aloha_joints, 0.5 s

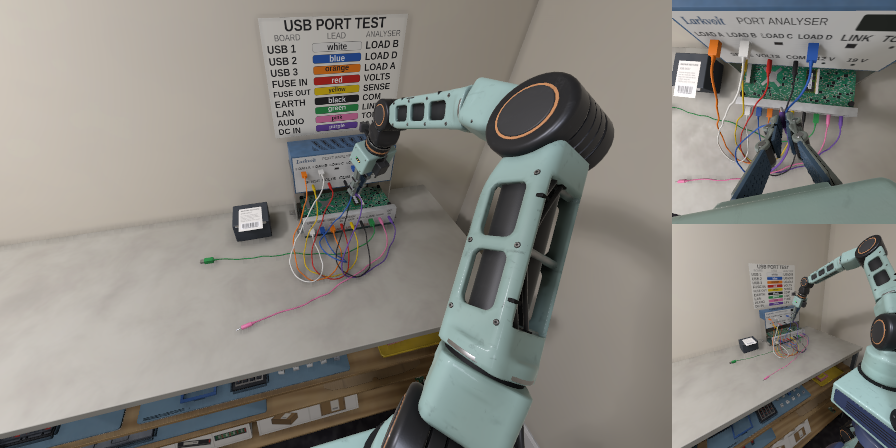R joints 46 46 49 82 -28 45 -17, 678 -112 1059, 37 15 -92, 35 -94 -1, 9. Torso joints 411. Base. Camera 1 115 1555, 72 -18 -67, -24 -97 0
[0.807, 0.804, 0.863, 1.438, -0.497, 0.791, -0.291, 0.06, 0.411, 0.000, 0.000, 0.000]

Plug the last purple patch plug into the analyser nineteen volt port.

[0.667, 0.992, 0.679, 1.019, -0.523, 0.884, -0.125, 0.00, 0.411, 0.000, 0.000, 0.000]
